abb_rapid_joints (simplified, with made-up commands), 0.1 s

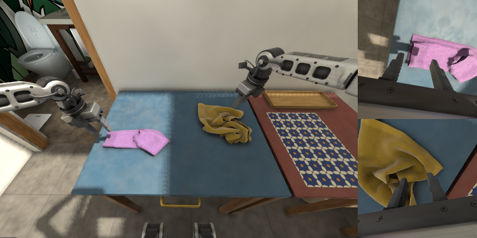R joints 85 42 -99 71 -87 69 -6, 558 -268 212, 10 9 -99, 56 -83 -3, 39. L joints 83 65 -105 98 -86 63 35, 431 309 184, 2 -20 -98, 9 -98 20, 53. Torso joints 439. Base. Head 0 50. Camera 117 0 625, 64 0 -77, 0 -100 0
T_ROB_R: MoveAbsJ [84.7,41.8,-99.2,70.5,-87.2,69.3,-5.7], v10, fine, tool0;
T_ROB_R: g_MoveTo 39.0;
T_ROB_L: MoveAbsJ [83.4,65.3,-104.5,97.5,-85.5,62.9,34.6], v10, fine, tool0;
T_ROB_L: g_MoveTo 52.8;
Set_torso [439.1];
Set_base [0.0,0.0,0.0];
Set_head [0.1,49.9];

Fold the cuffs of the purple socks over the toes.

T_ROB_R: MoveAbsJ [82.6,42.2,-98.1,62.9,-86.1,66.8,-2.9], v400, fine, tool0;
T_ROB_L: MoveAbsJ [84.3,62.7,-105.8,98.7,-90.7,65.3,40.5], v150, fine, tool0;
Set_base [-0.1,0.0,0.0];
Set_head [0.0,49.9];
